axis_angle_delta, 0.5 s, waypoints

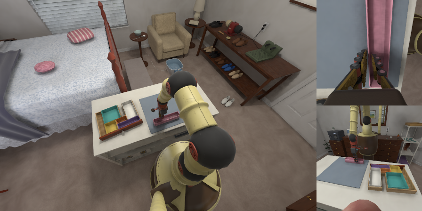R 487 -64 67, 1 0 -100, -100 3 -1, 12. Camera 42 163 1025, 50 -22 -84, -39 -92 0

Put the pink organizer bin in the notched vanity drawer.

position: 0.0 0.0 1.8; rotation: -0.02 -0.99 -0.13 0.1; gripper: 0.0
